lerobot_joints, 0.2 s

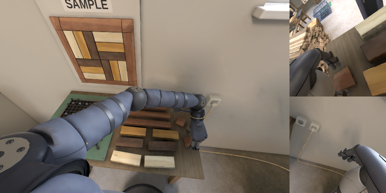R joints 102 95 -69 134 -91 86 -141, 381 -360 386, 0 0 -100, 100 0 0, 96, tips 15 -12 123, 21 106 124, 4 106 125, -13 107 122, -28 104 102. L joints 69 -3 -96 51 112 -80 -104, 458 -82 36, 2 1 -100, 89 46 2, 56, tips 15 -12 124, 24 -82 125, 6 -82 126, -10 -40 66, -22 -39 60. Torso joints 763. Base. Head 24 47. Camera 123 33 654, 62 28 -73, 41 -91 0
{"right_j1.pos": 101.9, "right_j2.pos": 94.7, "right_j3.pos": -69.2, "right_j4.pos": 133.6, "right_j5.pos": -91.5, "right_j6.pos": 85.6, "right_j7.pos": -140.7, "right_grip.pos": 100, "right_thumb_x.pos": 14.9, "right_thumb_y.pos": -12.0, "right_thumb_z.pos": 123.1, "right_index_x.pos": 21.1, "right_index_y.pos": 105.6, "right_index_z.pos": 124.2, "right_middle_x.pos": 3.9, "right_middle_y.pos": 106.3, "right_middle_z.pos": 125.3, "right_ring_x.pos": -12.5, "right_ring_y.pos": 106.7, "right_ring_z.pos": 121.6, "right_little_x.pos": -28.1, "right_little_y.pos": 104.4, "right_little_z.pos": 102.2, "left_j1.pos": 69.2, "left_j2.pos": -3.0, "left_j3.pos": -95.8, "left_j4.pos": 51.1, "left_j5.pos": 112.2, "left_j6.pos": -80.1, "left_j7.pos": -104.1, "left_grip.pos": 58, "left_thumb_x.pos": 15.1, "left_thumb_y.pos": -11.6, "left_thumb_z.pos": 124.2, "left_index_x.pos": 23.7, "left_index_y.pos": -82.0, "left_index_z.pos": 125.5, "left_middle_x.pos": 6.4, "left_middle_y.pos": -82.4, "left_middle_z.pos": 125.6, "left_ring_x.pos": -10.0, "left_ring_y.pos": -39.8, "left_ring_z.pos": 65.6, "left_little_x.pos": -21.7, "left_little_y.pos": -38.8, "left_little_z.pos": 59.5, "t1.pos": 763.3, "forward.pos": 0.0, "left.pos": 0.0, "turn_left.pos": 0.0, "pan.pos": 24.0, "tilt.pos": 47.0}

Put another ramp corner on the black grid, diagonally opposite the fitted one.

{"right_j1.pos": 102.0, "right_j2.pos": 94.6, "right_j3.pos": -69.1, "right_j4.pos": 133.6, "right_j5.pos": -91.4, "right_j6.pos": 85.7, "right_j7.pos": -140.7, "right_grip.pos": 100, "right_thumb_x.pos": 14.9, "right_thumb_y.pos": -12.0, "right_thumb_z.pos": 123.1, "right_index_x.pos": 21.1, "right_index_y.pos": 105.6, "right_index_z.pos": 124.3, "right_middle_x.pos": 3.9, "right_middle_y.pos": 106.3, "right_middle_z.pos": 125.3, "right_ring_x.pos": -12.6, "right_ring_y.pos": 106.7, "right_ring_z.pos": 121.6, "right_little_x.pos": -28.2, "right_little_y.pos": 104.3, "right_little_z.pos": 102.2, "left_j1.pos": 67.5, "left_j2.pos": -4.0, "left_j3.pos": -95.4, "left_j4.pos": 48.5, "left_j5.pos": 110.8, "left_j6.pos": -79.9, "left_j7.pos": -105.8, "left_grip.pos": 58, "left_thumb_x.pos": 15.2, "left_thumb_y.pos": -11.4, "left_thumb_z.pos": 124.2, "left_index_x.pos": 23.7, "left_index_y.pos": -82.5, "left_index_z.pos": 125.5, "left_middle_x.pos": 6.4, "left_middle_y.pos": -82.5, "left_middle_z.pos": 125.7, "left_ring_x.pos": -10.1, "left_ring_y.pos": -39.9, "left_ring_z.pos": 65.3, "left_little_x.pos": -21.2, "left_little_y.pos": -38.9, "left_little_z.pos": 59.2, "t1.pos": 762.7, "forward.pos": 0.0, "left.pos": 0.0, "turn_left.pos": 0.0, "pan.pos": 24.0, "tilt.pos": 47.0}
